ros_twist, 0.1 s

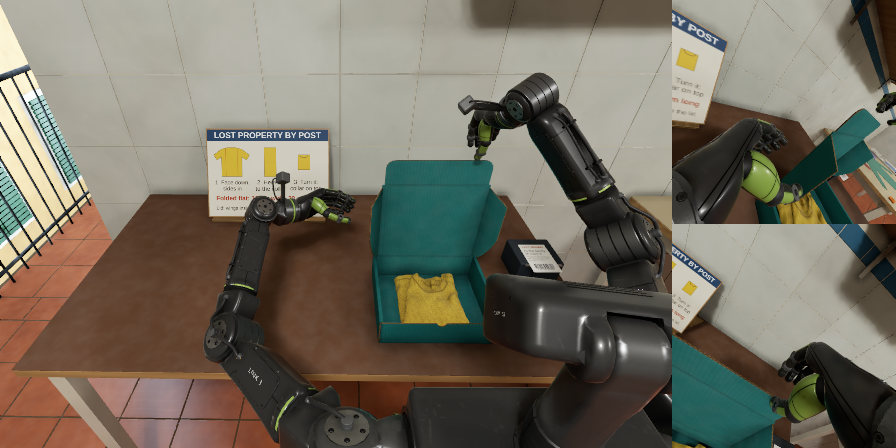R 636 -87 1201, 25 0 -97, 97 0 25, 30, tips 15 24 125, 21 69 125, 4 69 125, -12 69 122, -28 72 109. L 620 208 1038, -15 -94 -30, -99 16 -1, 61, tips 15 -9 124, 21 -85 125, 4 -85 125, -13 -86 122, -28 -88 109. Base. Camera -155 229 1572, 80 1 -60, 1 -100 -1

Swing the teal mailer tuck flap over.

right_twist: {linear: {x: 0.002, y: 0.025, z: -0.018}, angular: {x: -0.02, y: -0.09, z: 0.00}}
right_gripper: {position: 0.029}
right_thumb: {thumb_x: 0.000, thumb_y: 0.000, thumb_z: 0.000}
right_index: {index_x: 0.000, index_y: 0.000, index_z: 0.000}
right_middle: {middle_x: 0.000, middle_y: 0.000, middle_z: 0.000}
right_ring: {ring_x: 0.000, ring_y: 0.000, ring_z: 0.000}
right_little: {little_x: 0.000, little_y: 0.000, little_z: 0.000}
left_twist: {linear: {x: 0.004, y: 0.000, z: -0.002}, angular: {x: 0.00, y: 0.00, z: 0.00}}
left_gripper: {position: 0.061}
left_thumb: {thumb_x: 0.000, thumb_y: 0.000, thumb_z: 0.000}
left_index: {index_x: 0.000, index_y: 0.000, index_z: 0.000}
left_middle: {middle_x: 0.000, middle_y: 0.000, middle_z: 0.000}
left_ring: {ring_x: 0.000, ring_y: 0.000, ring_z: 0.000}
left_little: {little_x: 0.000, little_y: 0.000, little_z: 0.000}
cmd_vel: {linear: {x: 0.000, y: 0.000}, angular: {z: 0.00}}
